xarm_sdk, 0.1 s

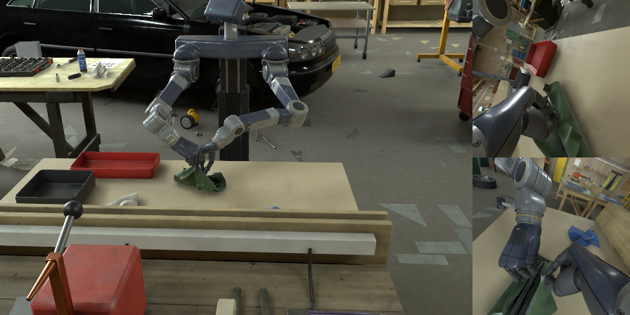R 595 -114 940, -31 9 -95, 27 96 0, 0, tips 15 40 123, 16 54 124, 7 45 63, -11 43 56, -22 42 51. L 541 -91 876, 38 -14 -92, 30 95 -2, 0, tips 14 -36 124, 24 -45 124, 6 -46 125, -10 -43 56, -22 -41 51. Base. Camera 2239 151 1744, -90 -5 -43, -6 100 -1
right.set_servo_cartesian([594.7, -113.7, 939.7, 179.9, -18.9, 164.5])
right.set_gripper_position(0)
right.move_thumb(15.0, 40.4, 122.8)
right.move_index(16.4, 54.4, 124.2)
right.move_middle(6.9, 45.1, 63.0)
right.move_ring(-10.6, 43.2, 55.7)
right.move_little(-22.2, 41.7, 50.7)
left.set_servo_cartesian([540.6, -90.8, 876.1, -178.8, 23.6, 163.1])
left.set_gripper_position(0)
left.move_thumb(14.1, -36.2, 123.9)
left.move_index(23.9, -45.4, 124.1)
left.move_middle(6.3, -46.1, 124.9)
left.move_ring(-10.0, -43.2, 56.1)
left.move_little(-21.8, -41.4, 51.1)
base.move(0.0, 0.0, 0.0)

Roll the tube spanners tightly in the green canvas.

right.set_servo_cartesian([596.2, -114.1, 938.9, 179.9, -19.5, 164.6])
right.move_thumb(18.5, 64.0, 111.9)
right.move_index(21.3, 31.0, 112.1)
right.move_middle(6.8, 44.4, 63.6)
right.move_ring(-10.8, 43.4, 55.4)
right.move_little(-21.8, 41.7, 50.7)
left.set_servo_cartesian([542.1, -90.7, 873.3, -178.8, 22.8, 163.2])
left.move_thumb(17.8, -64.0, 111.6)
left.move_index(18.5, -33.3, 117.9)
left.move_middle(4.2, -33.4, 117.4)
left.move_ring(-10.1, -43.5, 56.0)
left.move_little(-21.4, -41.4, 51.0)
base.move(-0.1, 0.0, 0.0)
